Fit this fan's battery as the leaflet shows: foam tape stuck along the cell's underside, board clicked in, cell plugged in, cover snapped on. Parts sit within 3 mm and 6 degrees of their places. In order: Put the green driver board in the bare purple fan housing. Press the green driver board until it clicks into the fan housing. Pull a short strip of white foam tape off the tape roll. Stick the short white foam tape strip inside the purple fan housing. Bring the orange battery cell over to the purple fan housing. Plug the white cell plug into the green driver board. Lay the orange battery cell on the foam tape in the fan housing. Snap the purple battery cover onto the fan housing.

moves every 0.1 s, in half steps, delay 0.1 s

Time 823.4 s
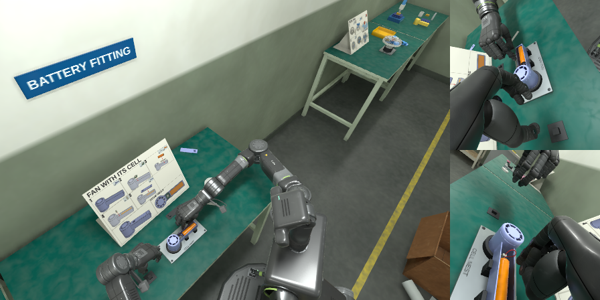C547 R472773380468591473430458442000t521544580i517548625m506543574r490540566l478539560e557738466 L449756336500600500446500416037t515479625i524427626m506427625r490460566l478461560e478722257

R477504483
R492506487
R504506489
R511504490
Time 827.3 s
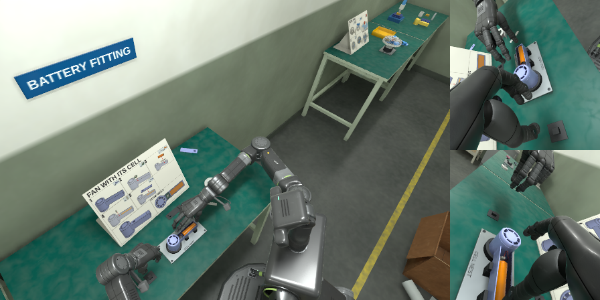C547 R480764387473594480423467445089t515495624i523598626m506600625r490540566l478539560e563731469 L449756336500600500446500416037t515479625i524427626m506427625r490460566l478461560e478723257

R535464592513532478500i500490499m500488500
R527478581509532482500i500489500m500488500
R519486568506528487500t500501498i500488500m500488500
R515492558502524489500t500506499i500489500m500488500e533482507
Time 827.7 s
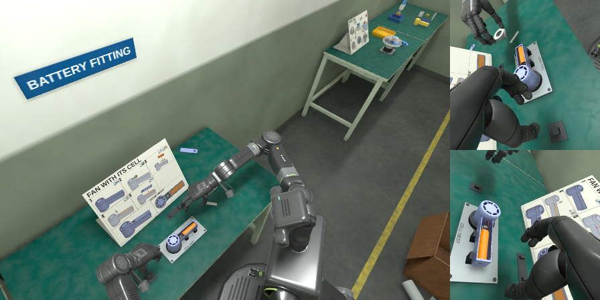C547 R486759404483598491410481462065t515504625i523583625m506585625r490540566l478539560e572725472 L449756336500600500446500416037t515479625i524427626m506427625r490460566l478461560e478723257

R514492563503526491500t500509500i500495500m500495500
R519492580504534489500t500510500i500497500m500495500
R522490598506544487500t500501500i500498500m500498500
R517492609504550487500t500504499i500495499m500495499r500500497l500501498
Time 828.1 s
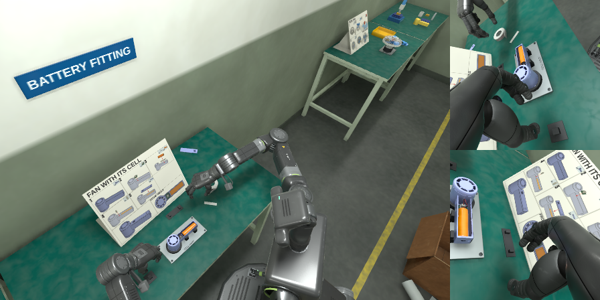C547 R490758420489599497402489484049t515513625i523577625m506577625r490540566l478539560e581723474 L449756336500600500446500416037t515479625i524427626m506427625r490460566l478461560e478722257

R512494612502554489500t500502500i500499500m500499500r500500499l501500500
R504498613501556492500t500505500r500500501
R498498614499560494500i500500501m500499500r500500501
R496500612499560494500i500501500m500501500r500500501
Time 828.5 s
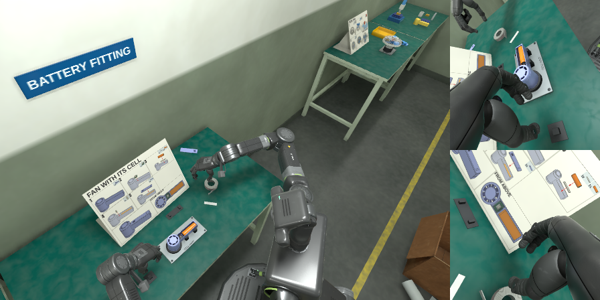C547 R491758444495600500403495524044t515517625i523576625m506576625r490540566l479539560e587723474 L449756336500600500446500416037t515479625i524427626m506427625r490460566l478461560e478722257

R494500614499562496500e498494500
R494500612499562496500
R492500613499562496500
R485504608499560496500
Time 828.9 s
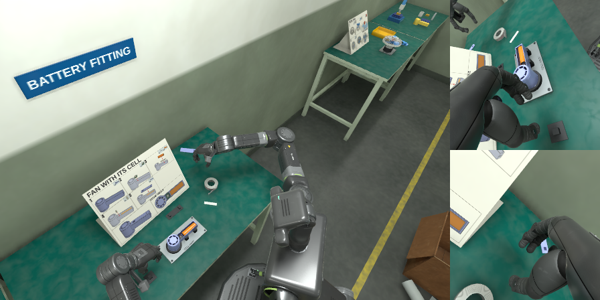C547 R490758468498600500423499563044t515517625i523576625m506576625r490540566l479539560e585722474 L449756336500600500446500416037t515479625i524427626m506427625r490460566l478461560e478723257

R476510605499560496500
R463516599502562498500
R450522593502562500500e414498483
R439528589502562500500e399498474
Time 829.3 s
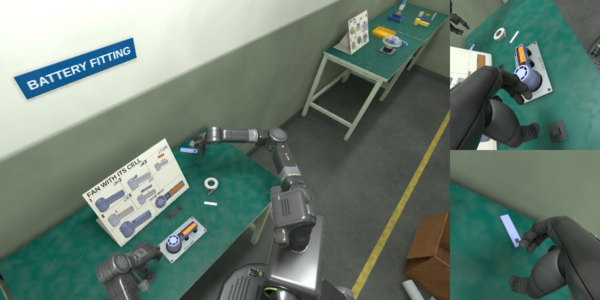C547 R483762489500600499457501590044t515517625i523576625m506576625r490540566l479539560e573722472 L449756336500600500446500416037t515479625i524427626m506427625r490460566l478461560e478723257

R437530585502562500500
R442532570502556500500
R451532559504552499500
R465534544504540499500
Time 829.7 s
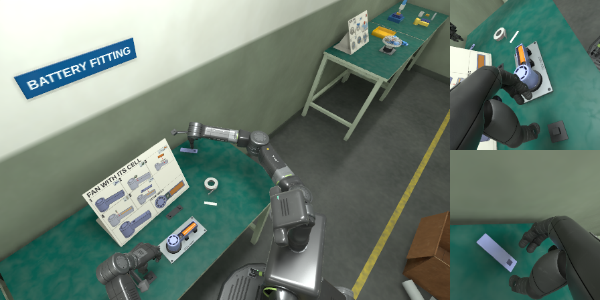C547 R471769505500600499497501600044t515517625i523576625m506576625r490540566l479539560e550723463 L449756336500600500446500416037t515479625i524427626m506427625r490460566l478461560e478723257

R476542528
R486552514502506502500
R493558505
R498546500
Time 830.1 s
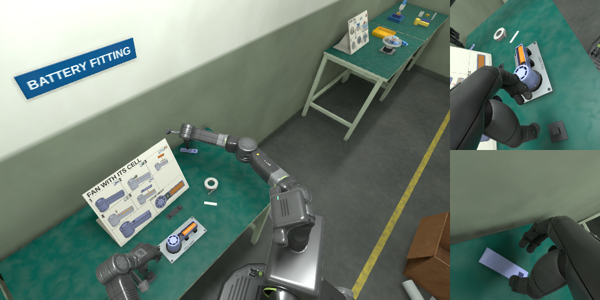C547 R468779510500600500506500600044t515517625i523576625m506576625r490540566l479539560e542728458 L449756336500600500446500416037t515479625i524427626m506427625r490460566l478461560e478723257

hold
R502502498
hold
hold
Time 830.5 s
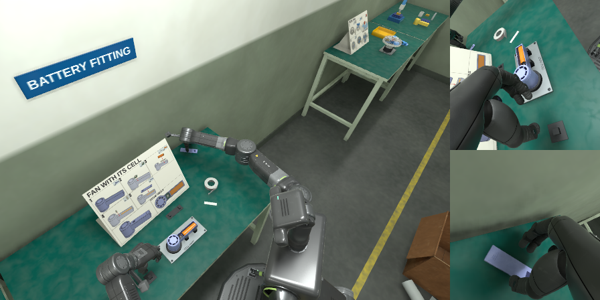C547 R467782510500600500506500600044t515517625i523576625m506576625r490540566l479539560e542730458 L449756336500600500446500416037t515479625i524427626m506427625r490460566l478461560e478723257

hold
hold
R501498496
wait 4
R504502499
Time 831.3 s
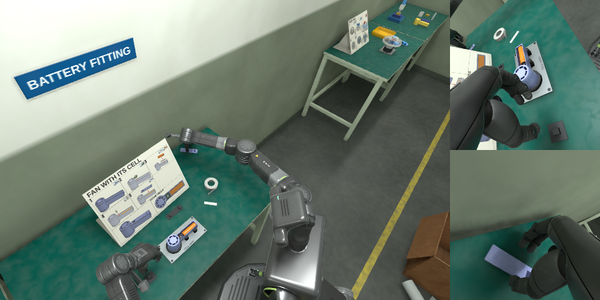C547 R467782509500600500506500600044t515517625i523576625m506576625r490540566l479539560e542730458 L449756336500600500446500416037t515479625i524427626m506427625r490460566l478461560e478723257

R504506499
R504508499
R504508499
R504508499
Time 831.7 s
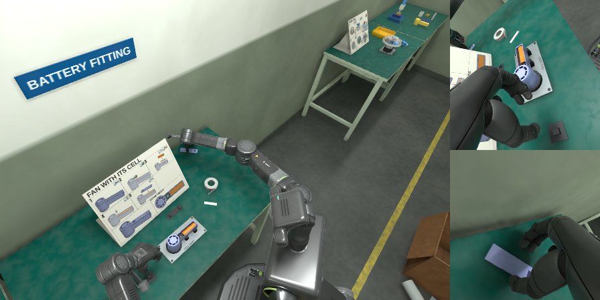C547 R468784510500600500506500600044t515517625i523576625m506576625r490540566l479539560e542731458 L449756336500600500446500416037t515479625i524427626m506427625r490460566l478461560e478723257

R502506500
R502506498
R502506498
R502506498
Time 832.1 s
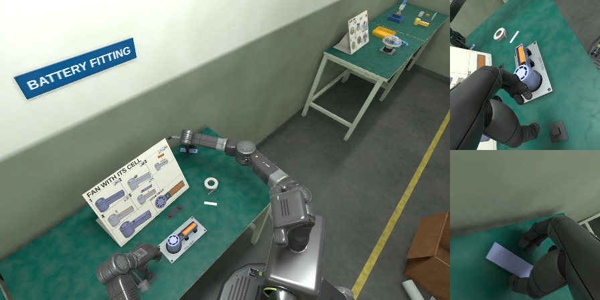C547 R468786510500600500506500600044t515517625i523576625m506576625r490540566l479539560e542732458 L449756336500600500446500416037t515479625i524427626m506427625r490460566l478461560e478723257

R502506500
R502506498
R504506497
R504504497
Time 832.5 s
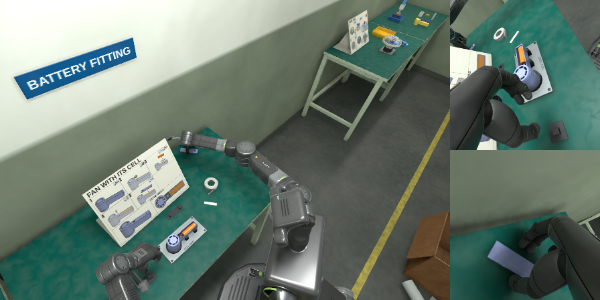C547 R468788510500600500506500600044t515518625i523576625m506576625r490540566l479539560e542732458 L449756336500600500446500416037t515479625i524427626m506427625r490460566l478461560e478723257

R502496500
R502496500
hold
hold
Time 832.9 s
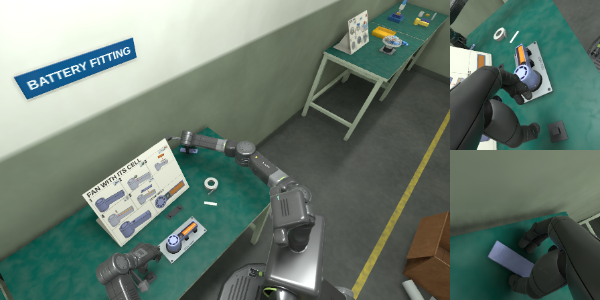C547 R468787510500600500506500600044t515518625i523576625m506576625r490540566l479539560e542732457 L449756336500600500446500416037t515479625i524427626m506427625r490460566l478461560e478723257

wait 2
Rt500504500i500497500m500497500
Rt500505500i500495500m500495500
Rt500505500
Rt500505500i500495500m500495500
